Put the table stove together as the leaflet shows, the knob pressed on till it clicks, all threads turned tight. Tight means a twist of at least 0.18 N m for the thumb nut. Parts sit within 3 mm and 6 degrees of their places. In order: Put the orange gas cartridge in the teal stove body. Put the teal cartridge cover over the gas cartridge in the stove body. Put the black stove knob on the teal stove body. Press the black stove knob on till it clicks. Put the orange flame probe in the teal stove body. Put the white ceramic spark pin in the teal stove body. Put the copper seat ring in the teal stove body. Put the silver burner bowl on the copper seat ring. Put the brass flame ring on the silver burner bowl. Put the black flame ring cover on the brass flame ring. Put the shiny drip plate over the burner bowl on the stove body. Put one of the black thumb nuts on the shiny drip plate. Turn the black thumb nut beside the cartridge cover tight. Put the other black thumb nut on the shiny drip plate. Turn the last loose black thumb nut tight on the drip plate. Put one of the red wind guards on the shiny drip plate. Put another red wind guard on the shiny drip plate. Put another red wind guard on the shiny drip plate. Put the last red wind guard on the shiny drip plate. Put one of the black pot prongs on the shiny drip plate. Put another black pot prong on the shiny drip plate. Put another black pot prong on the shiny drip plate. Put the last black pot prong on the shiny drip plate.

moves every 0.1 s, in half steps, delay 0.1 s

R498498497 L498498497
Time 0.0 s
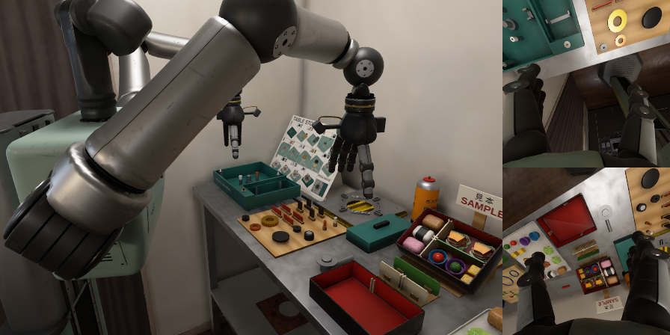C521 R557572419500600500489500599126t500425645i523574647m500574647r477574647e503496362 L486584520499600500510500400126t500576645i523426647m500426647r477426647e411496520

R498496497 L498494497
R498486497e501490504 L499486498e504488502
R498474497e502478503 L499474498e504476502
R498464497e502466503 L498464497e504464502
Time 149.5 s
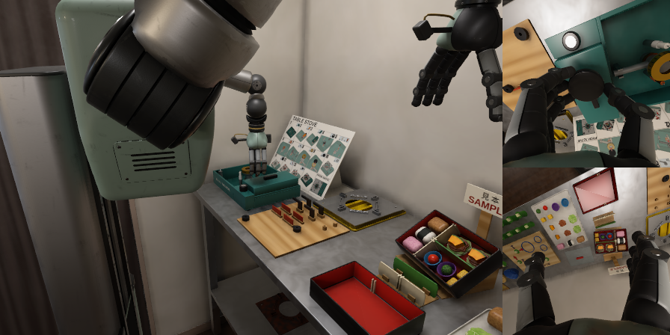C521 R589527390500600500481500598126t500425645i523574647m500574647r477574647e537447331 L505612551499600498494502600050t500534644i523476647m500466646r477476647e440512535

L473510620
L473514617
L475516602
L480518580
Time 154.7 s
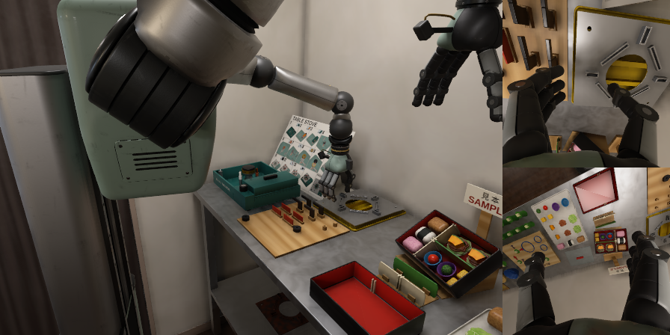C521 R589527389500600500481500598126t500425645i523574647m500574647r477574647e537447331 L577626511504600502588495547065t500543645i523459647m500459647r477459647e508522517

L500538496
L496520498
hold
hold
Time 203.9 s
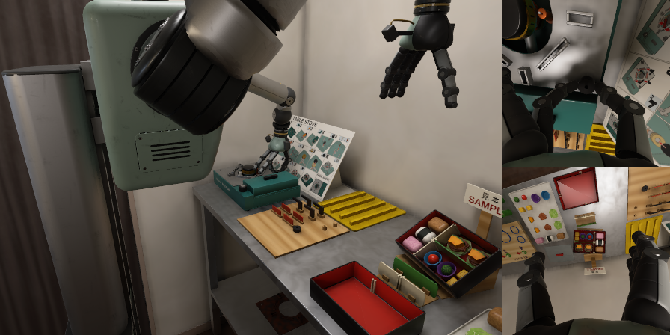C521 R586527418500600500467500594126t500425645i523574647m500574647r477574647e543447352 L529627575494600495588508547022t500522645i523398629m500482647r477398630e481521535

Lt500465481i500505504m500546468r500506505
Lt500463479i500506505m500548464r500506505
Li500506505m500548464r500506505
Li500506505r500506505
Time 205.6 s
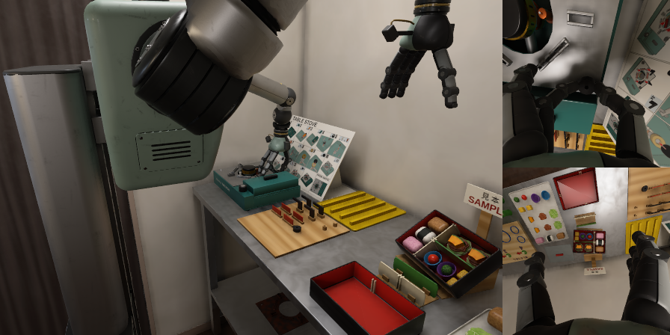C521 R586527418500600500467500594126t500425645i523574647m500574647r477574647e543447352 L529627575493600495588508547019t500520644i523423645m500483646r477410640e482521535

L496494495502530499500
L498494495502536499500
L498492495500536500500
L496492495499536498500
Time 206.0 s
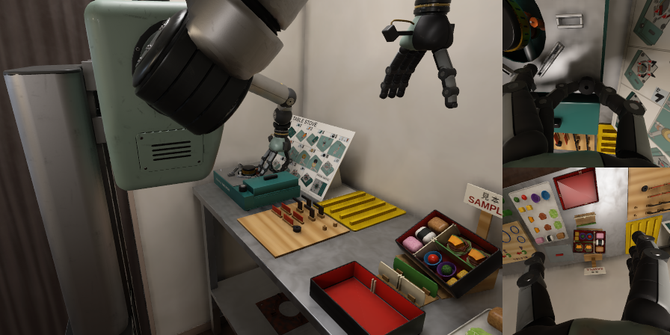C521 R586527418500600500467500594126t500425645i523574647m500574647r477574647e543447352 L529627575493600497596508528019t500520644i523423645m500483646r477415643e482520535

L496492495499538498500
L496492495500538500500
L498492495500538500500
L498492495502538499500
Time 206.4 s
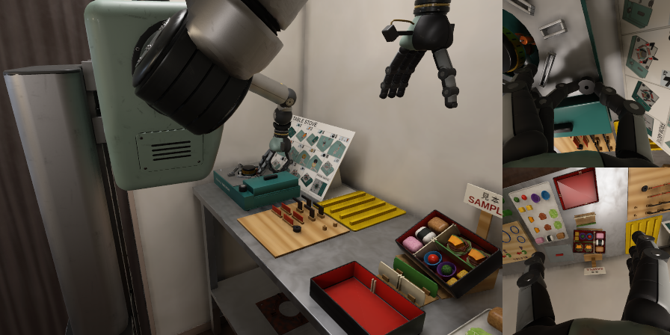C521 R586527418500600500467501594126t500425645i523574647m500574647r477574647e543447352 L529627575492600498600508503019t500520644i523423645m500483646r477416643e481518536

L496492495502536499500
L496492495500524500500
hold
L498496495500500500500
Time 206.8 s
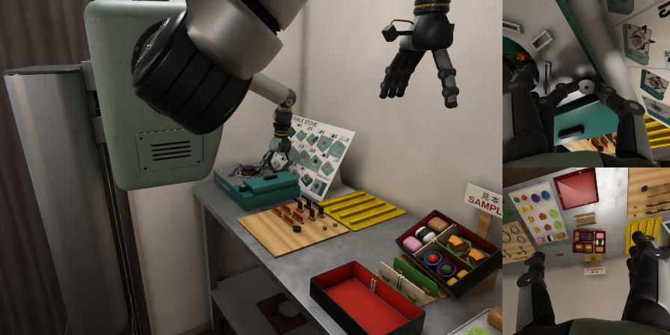C521 R586527418500600500467500594126t500425645i523574647m500574647r477574647e543447352 L529627575492600500598507484019t500520644i523423645m500483646r477416643e481517536

hold
hold
hold
hold
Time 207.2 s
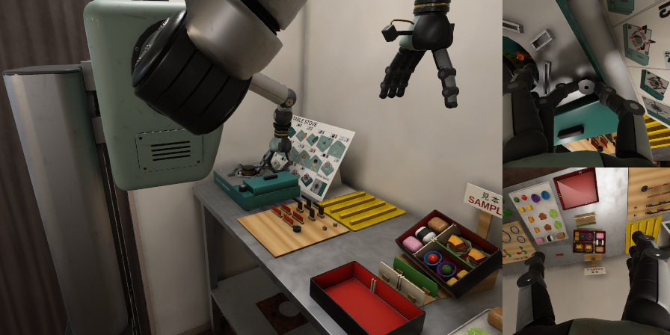C521 R586527418500600500467500594126t500425645i523574647m500574647r477574647e543447352 L529627575493600500599507485019t500520644i523423645m500483646r477416643e481518536

L498494495t500468483m500546468
Lt500484494m500524489r500498499
Lt500501500m500501500r500499500
L496492495m500499500
hold
L498496496t500500499r500501500
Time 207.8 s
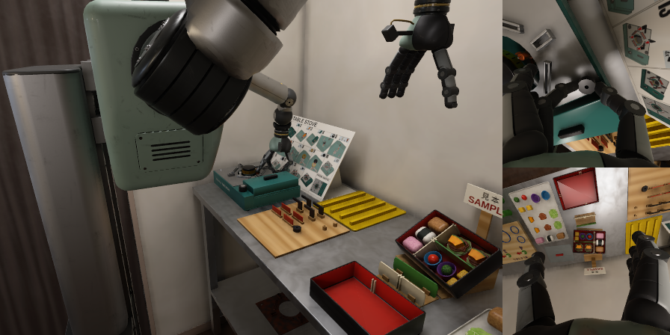C521 R586527418500600500467500594126t500425645i523574647m500574647r477574647e543447352 L529627575492600500599507485023t500522645i523423645m500481647r477415643e481517536

Lt500501500i500495498m500498500r500497498
Lt500505500i500492496m500493500r500494496
Lt500507500i500484491m500492500r500488492
L498492496t500507500i500484490m500495500r500488492
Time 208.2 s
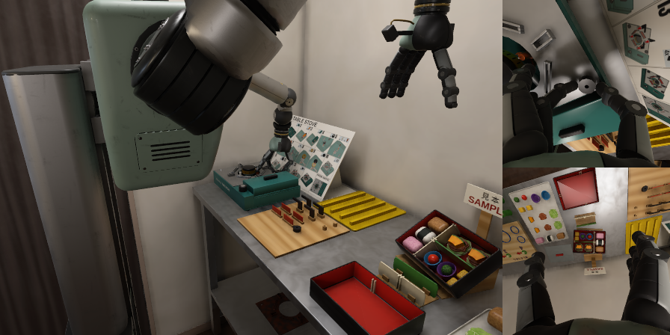C521 R586527418500600500467500594126t500425645i523574647m500574647r477574647e543447352 L529627575492600500598507484030t500525645i523417643m500477647r477412641e481517536

L498476496t500503500i500485490r500490492
L498458495502498499500i500490493r500493494
L499446483502488499500i500493495
L499444468501476497500t500498500r500493494
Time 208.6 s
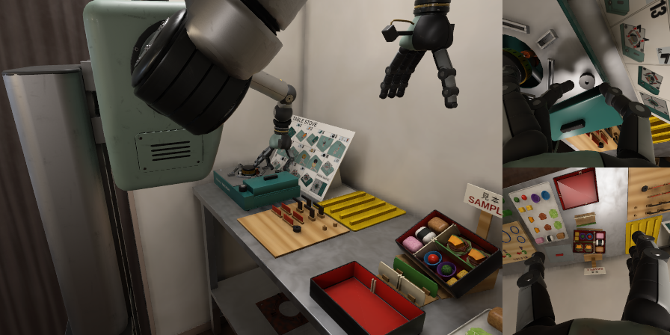C521 R586528418500600500467500594126t500425645i523574647m500574647r477574647e543447352 L529621574493600500599507486038t500529645i523400631m500474647r477403634e477513538

L499458445503458497500r500496496
L501476429506442495500r500496496
L502488418506432495500i500499499
L504494412506426493500
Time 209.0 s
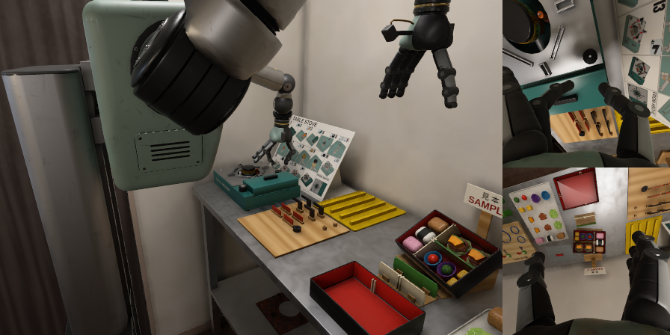C521 R585527418500600500467500594126t500425645i523574647m500574647r477574647e543447352 L530613562496600502598504521036t500528645i523398630m500474647r477399630e467510541

L503498411503426492500
L505502414503428492500e489504500
L505510414503428492500
L505516410502424490500
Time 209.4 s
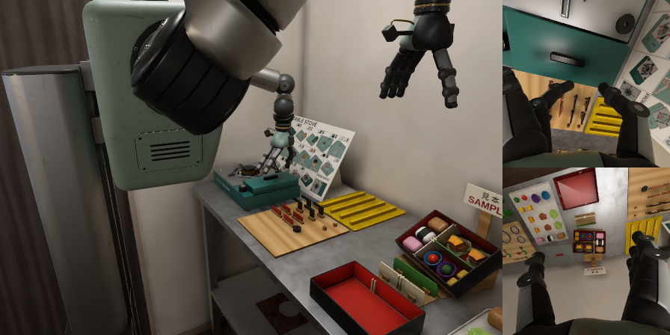C521 R586527418500600500467500594126t500425645i523574647m500574647r477574647e543447352 L531613546499600504577498564036t500528645i523399630m500474647r477398629e464511542

L502520409500424489500
L504520408500422489500
L504520408500422489500
L505520410500424489500e531520490
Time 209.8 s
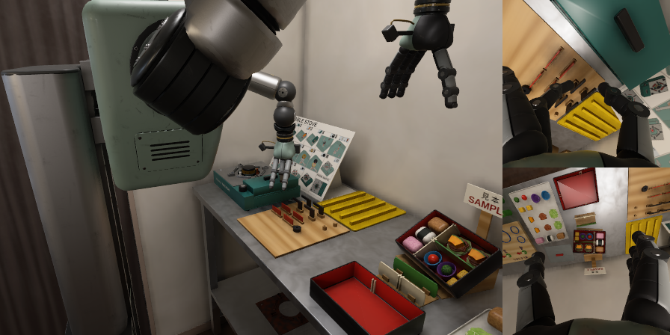C521 R586527418500600500467500594126t500425645i523574647m500574647r477574647e543447352 L532617527504600506530493595036t500528645i523399630m500474647r477397629e465515542

L504520408497422488500e536520488
L505520410497424488500e540522486
L502520409496424486500e544530480
L505518410496424486500e547530478
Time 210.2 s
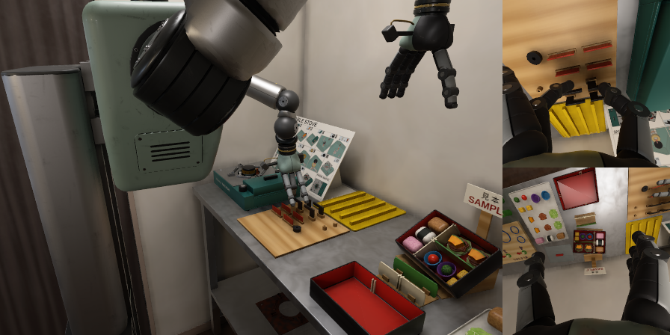C521 R586527418500600500467500594126t500425645i523574647m500574647r477574647e543447352 L533623505509599508466496594036t500528645i523399630m500474647r477397629e474522538

L504520412494426487500e551534472
L504522417494430487500e550534471
L502532433495444489500
L500542452496460491500
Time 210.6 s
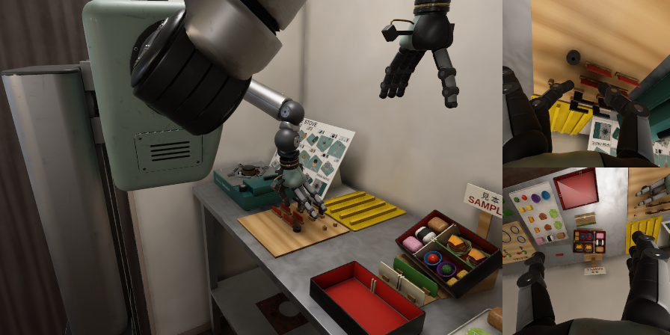C521 R586527418501600500467500594126t500425645i523574647m500574647r477574647e543447353 L535628487513599510423504564036t500528645i523399630m500474647r477397629e484529532

L499542474498478495500
L499536492499492498500
L497520499
L497506499
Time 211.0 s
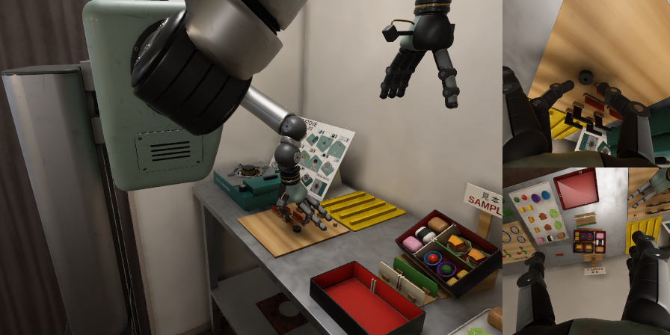C521 R586527418500600500467500594126t500425645i523574647m500574647r477574647e543447352 L535636483514598510415507552036t500528645i523399630m500474647r477397629e486534530

hold
hold
L499498498
hold
L502500499
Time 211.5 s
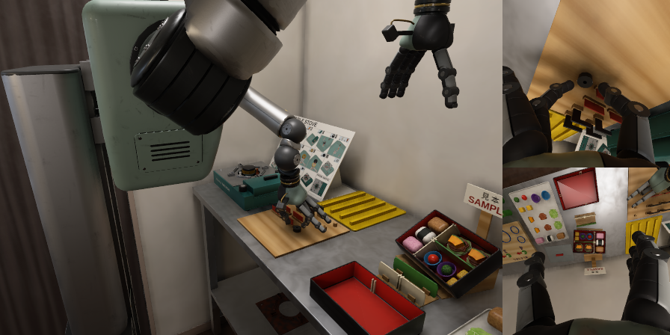C521 R586527418500600500467500594126t500425645i523574647m500574647r477574647e543447352 L535637483514598510415507552036t500528645i523399630m500474647r477397629e486534530

L502500499
hold
L499498498
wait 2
L503508501497498499500m500502499
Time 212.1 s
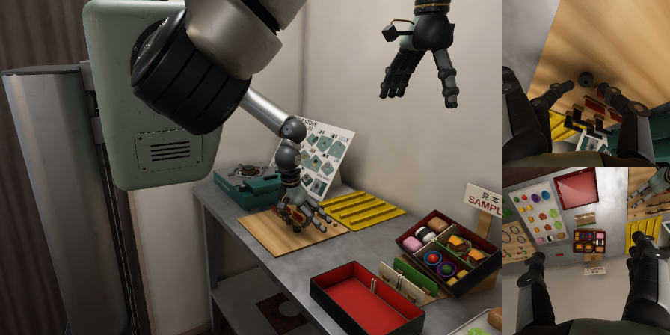C521 R586527418500600500467500594126t500425645i523574647m500574647r477574647e543447352 L535637483514598510415507552036t500528645i523399630m500474647r477397629e486534530

L505518502496498500500m500501500
L503520501
L501514497
L499506498
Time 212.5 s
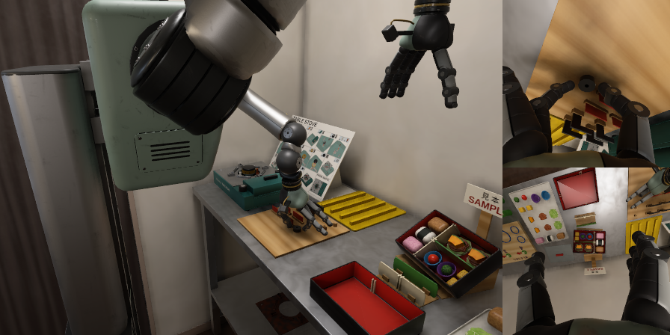C521 R586527418500600500467500594126t500425645i523574647m500574647r477574647e543447352 L536641483514599508415508551035t500528645i523399630m500475647r477397629e485536529

hold
hold
Lt500497500m500504500
Lt500496500m500505500
Lt500496500m500505500
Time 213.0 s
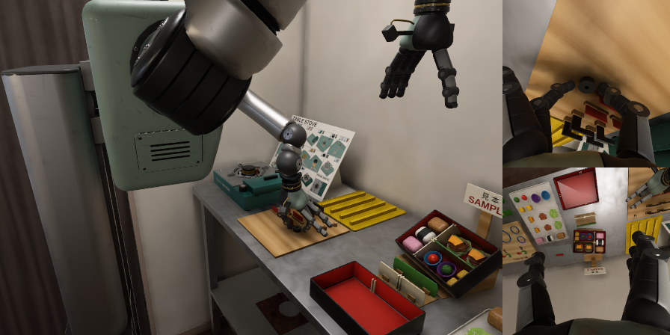C521 R586527418500600500467500594126t500425645i523574647m500574647r477574647e543447352 L536641483514599508415508551033t500527645i523399630m500476647r477397629e485536529

Lt500496500m500505500
Lt500496500m500505500
Lt500496500m500505500
Lt500498499i500499499m500505498r500500501
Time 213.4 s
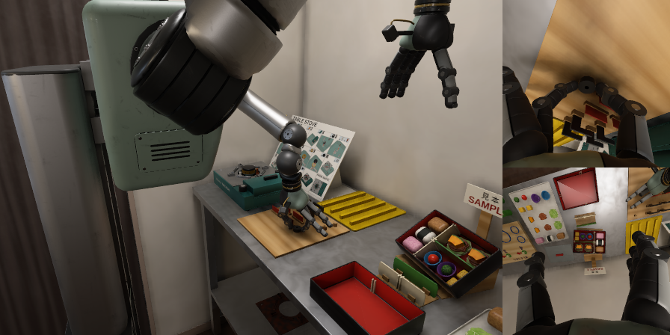C521 R586527418500600500467500594126t500425645i523574647m500574647r477574647e543447352 L536641483514599508415508551024t500523645i523399630m500481647r477397629e485536529

Lt500492497i500501501m500514494r500503503
Lt500486495i500505504m500522490r500506505
Lt500484494i500507506m500523490r500506505
Li500507506r500506505
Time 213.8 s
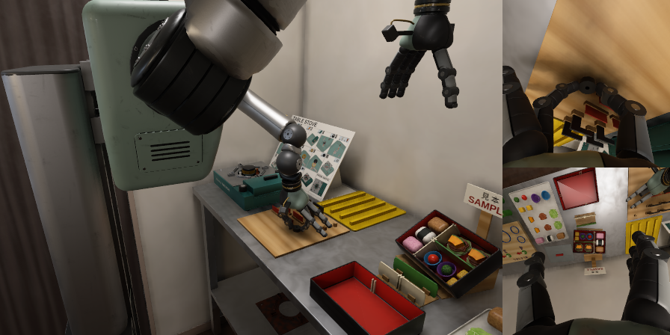C521 R586527418500600500467500594126t500425645i523574647m500574647r477574647e543447352 L536641483514599508415508551021t500522644i523403634m500483646r477402633e485536529

Li500506505r500506505
Li500506504r500507505
Lr500507505
Lr500507504
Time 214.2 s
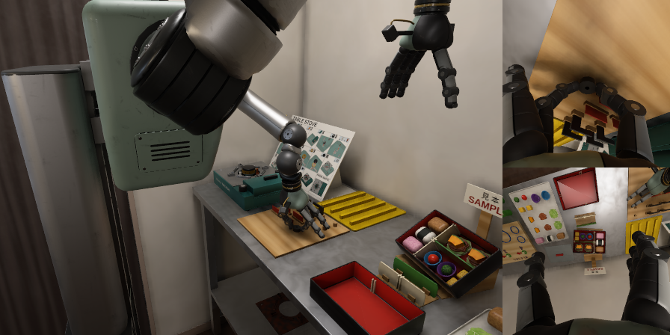C521 R586527418500600500467500594126t500425645i523574647m500574647r477574647e543447352 L536641483514599508415508551020t500522644i523410639m500483646r477409638e485536529

L499486498i500504503r500507504
L498460496i500505503
L495442504500496500500i500504502r500506503
L487438515500494500500i500500499e489462518
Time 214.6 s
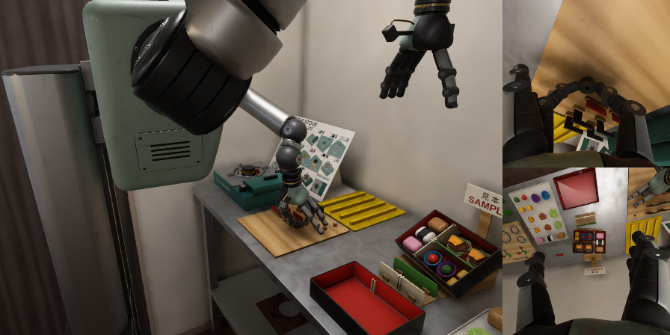C521 R586527418500600500467500594126t500425645i523574647m500574647r477574647e543447352 L536634484514599508414508551020t500522644i523415642m500483646r477416642e484533531

L473444537498488501500i500501500r500505502
L457458561499480503500i500504502r500504502
L444466580499476503500i500506503
L436464595498472501500
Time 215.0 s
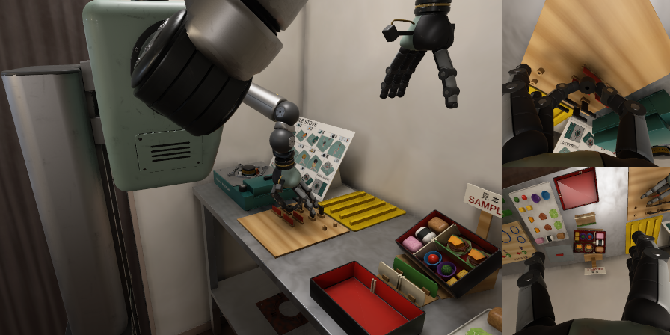C521 R586527418500600500467500594126t500425645i523574647m500574647r477574647e543447352 L528625496512599509408508539020t500522644i523418643m500483646r477421645e472526538

L431464599498468501500
L432464601499468503500i500503501r500501500
L431468599499468503500
L431474599499468503500
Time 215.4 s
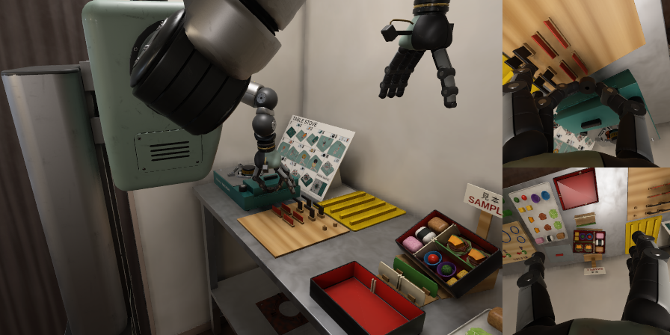C521 R585527418501600500467500594126t500425645i523574647m500574647r477574647e543447352 L513617519509599510402507516020t500522644i523422645m500483646r477423645e447519544

L430478602501468502500
L430482602501468502500
L429486605501468502500
L429492605501468502500
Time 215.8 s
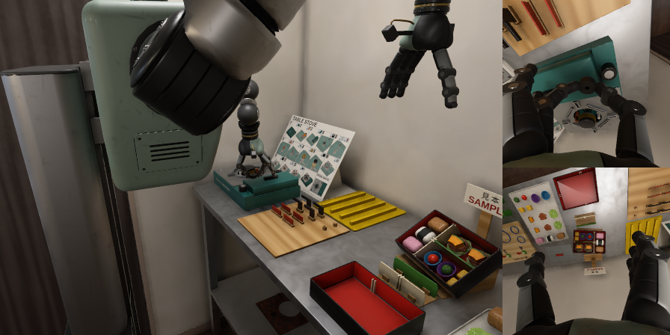C521 R586527418500600500467500594126t500425645i523574647m500574647r477574647e543447352 L500614539505599512400506495020t500522644i523423645m500483646r477423645e432515543

L430496602503468501500
L432500601503468501500
L430502602503468501500
L430504602503468501500
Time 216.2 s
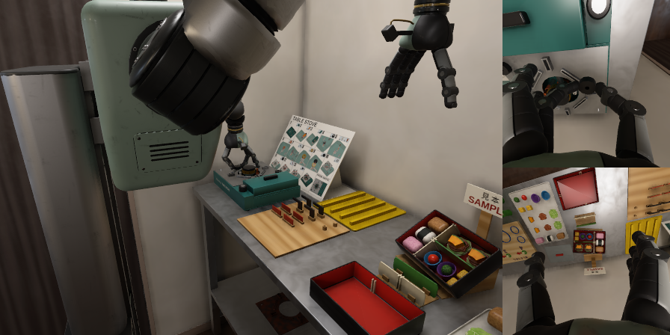C521 R585527418500600500467500594126t500425645i523574647m500574647r477574647e543447352 L483614565501599513405505468020t500522644i523423645m500483646r477423645e418511540

L431504599503468501500
L435502593504472500500
L447508577504476500500
L461522555503482501500
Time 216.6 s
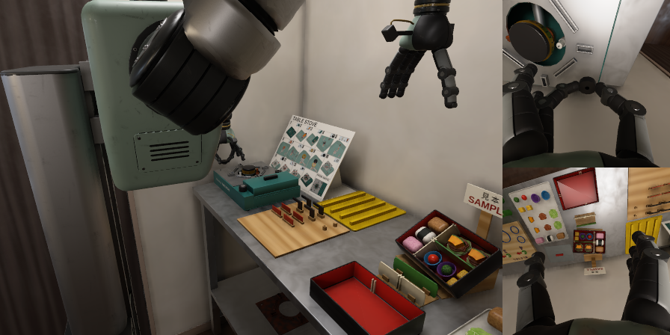C521 R585527418501600500467500594126t500425645i523574647m500574647r477574647e543447352 L470616586497599515414505449020t500521644i523423645m500483646r477423645e416511540

L479532531503490501500
L488536512
L496526500
hold
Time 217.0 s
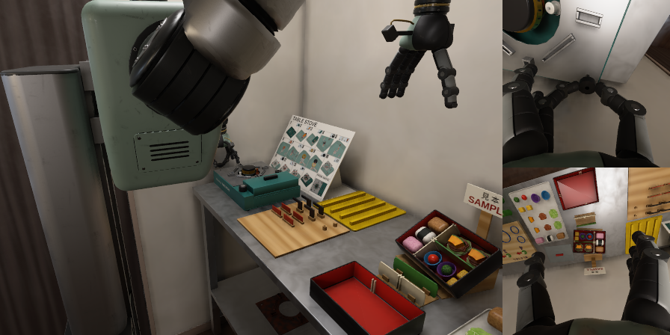C521 R586528418500600500467500594126t500425645i523574647m500574647r477574647e543447352 L467623590496599515417505445020t500521644i523423645m500483646r477423645e419513541

hold
hold
L499498498
L502498499
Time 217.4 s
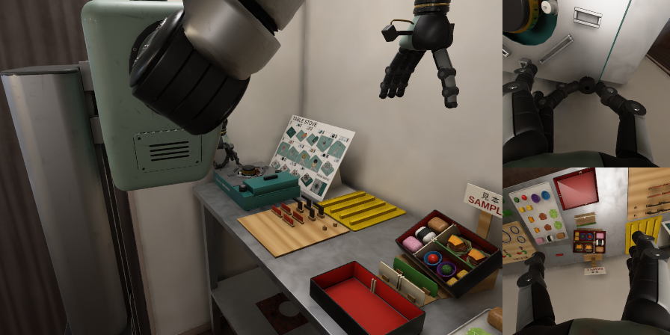C521 R585527418501600500467500594126t500425645i523574647m500574647r477574647e543447352 L467623590496599515417505445020t500521644i523423645m500483646r477423645e419513541

L502500499502500499500
hold
hold
L498498496
L499504498
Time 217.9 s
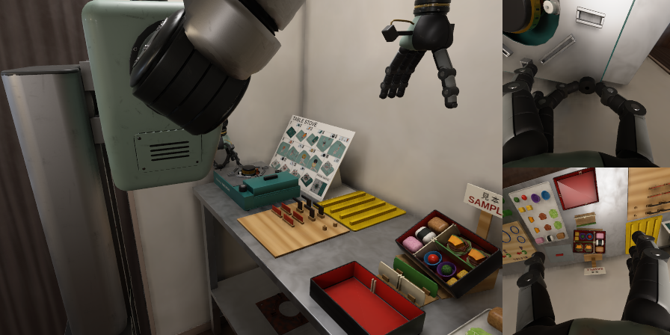C521 R586527418500600500467500594126t500425645i523574647m500574647r477574647e543447352 L467624591496599516417506445020t500521644i523423645m500483646r477423645e419513541

L499508498
L499508498
hold
hold
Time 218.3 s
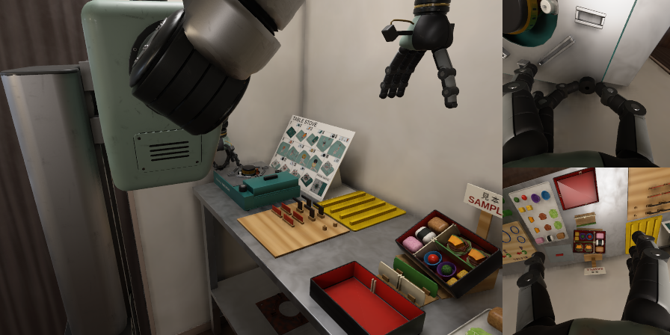C521 R586527418500600500467500594126t500425645i523574647m500574647r477574647e543447352 L467626591496599516417506445020t500521644i523423645m500483646r477423645e420513541

L498498496500520500500
L498498496500542500500
L498498496500552500500
L498498496500550500500
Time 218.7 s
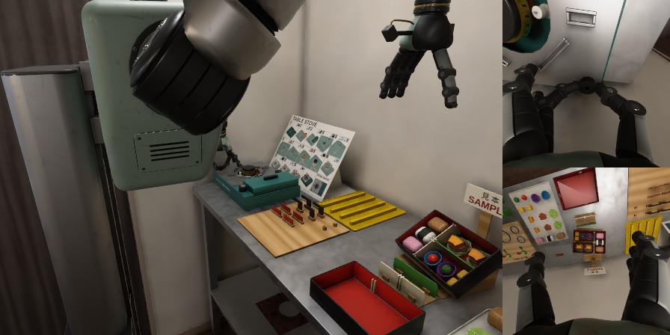C521 R586527418500600500467500594126t500425645i523574647m500574647r477574647e543447352 L467626591500599516407506463020t500521644i523423645m500483646r477423645e418512540

L498498496500544500500
L498498496500538500500
L498498496500522500500
hold
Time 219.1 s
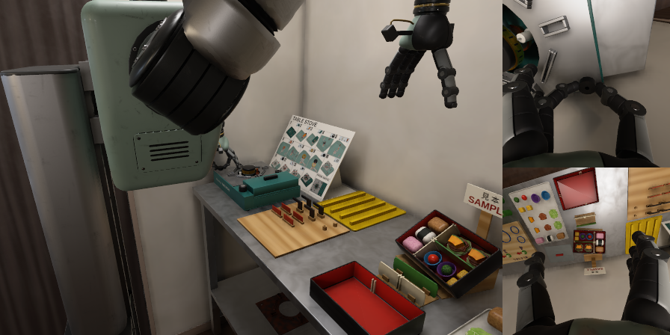C521 R585527418500600500467500594126t500425645i523574647m500574647r477574647e543447352 L467626590505599516400506493020t500521644i523423645m500483646r477423645e416511540

hold
L499496498t500488496m500516494
Lt500496499m500506499
L498496496t500501500m500499500
hold
Lt500501500
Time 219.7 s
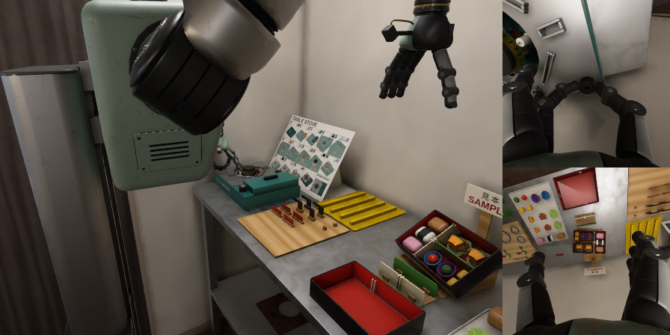C521 R585527418500600500467500594126t500425645i523574647m500574647r477574647e543447352 L467625590505599516400506493024t500523644i523423645m500481646r477423645e416511540

Lt500501500m500500499
L499496498t500502500m500498500
L499496498500498500500t500502500m500498500
L499498498499486498500
L498500496501474497500i500493497m500497500r500493497
L498500496502466499500i500484491r500484491
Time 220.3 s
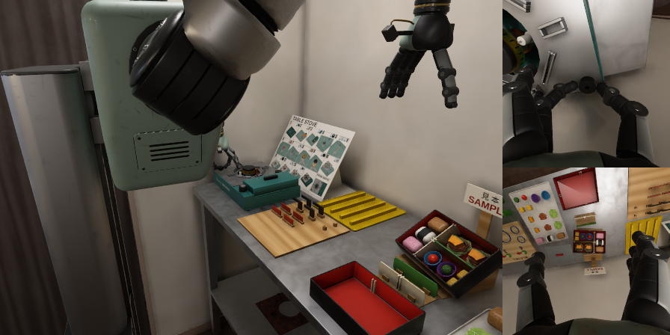C521 R586527418500600500467500594126t500425645i523574647m500574647r477574647e543447352 L467625591504599516401506486028t500525645i523422645m500479646r477423645e416511540

L498498496502466499500i500483491r500483491
L499498498502466499500i500485490m500498500r500485490
L499500498501468497500i500489492r500489492
L499500498499480498500i500493494r500492494
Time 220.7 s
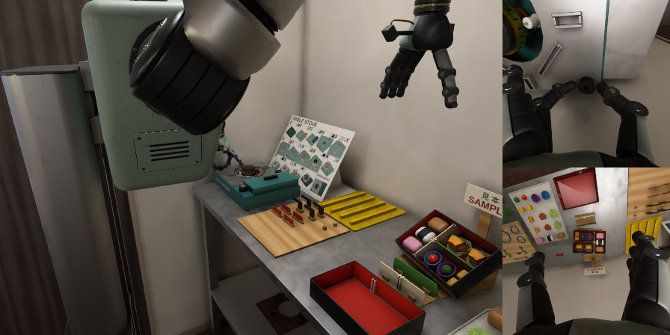C521 R586527418500600500467500594126t500425645i523574647m500574647r477574647e543447352 L467626591501599517408507462031t500525645i523404635m500477646r477404635e418512540

Li500495496
L498496496r500498498
Li500497497r500498498
L503496497i500498498
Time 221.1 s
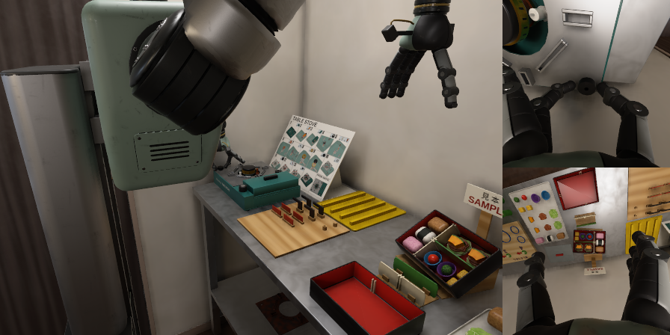C521 R586527418500600500467500594126t500425645i523574647m500574647r477574647e543447352 L467626590500599517410507457031t500525645i523399630m500476646r477400631e418512540

L525496488
L543496483i500497498
L515496495
L478498514t500497500i500498498
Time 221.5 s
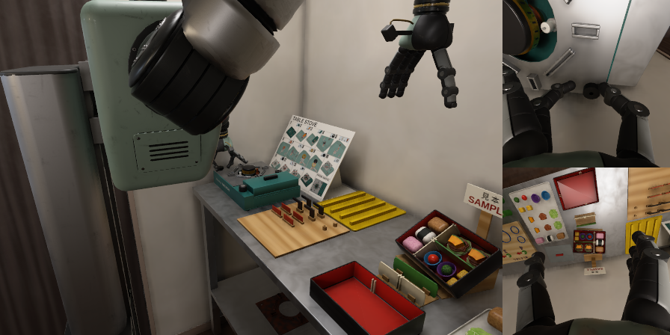C521 R585527418501600500467500594126t500425645i523574647m500574647r477574647e543447352 L472626588500599517410507457035t500528645i523398630m500476646r477399631e420513541

L474498538
L491498548t500495500
L473498517
L447498480t500494499
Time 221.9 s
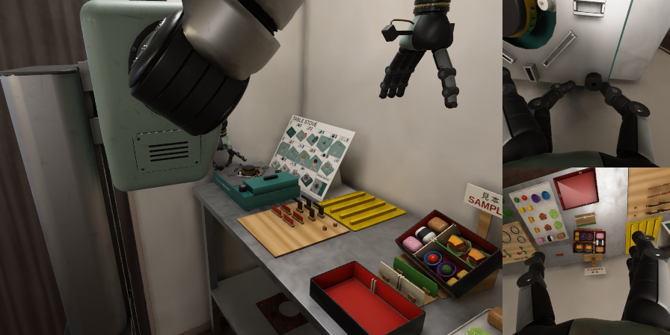C521 R585527418501600500467500594126t500425645i523574647m500574647r477574647e543447353 L468626596500599517410508457034t500528646i523397629m500476646r477399631e421513541

L473498464t500497499
L519496465t500500499
L524496456500500500500t500501500
L508498450m500503500
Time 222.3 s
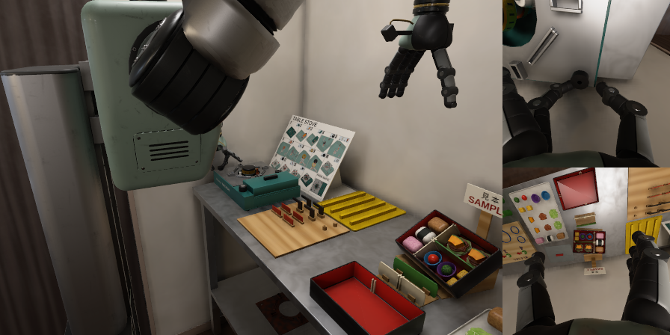C521 R585527418501600500467500594126t500425645i523574647m500574647r477574647e543447352 L466626590501599517410508457033t500524645i523397629m500474647r477399631e416511540

L527498481
L549498517m500503500
L523498531m500501500
L478498530
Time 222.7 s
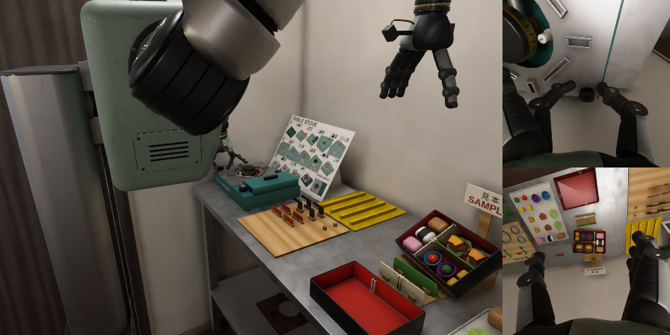C521 R585527418501600500467500594126t500425645i523574647m500574647r477574647e543447352 L472626588500599517410508457031t500525645i523397629m500476647r477399631e421513541

L474496540
L489496549
L472498520
L448500482t500496499
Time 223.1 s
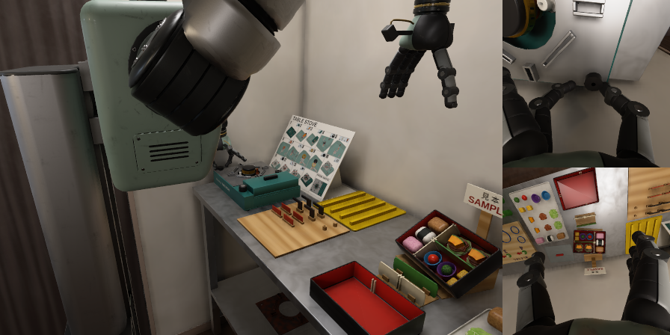C521 R585527418501600500467500594126t500425645i523574647m500574647r477574647e543447352 L468626595500599517410507456034t500529646i523397629m500476647r477399631e422514541

L474498466
L518494463t500499500
L523496454
L510498449
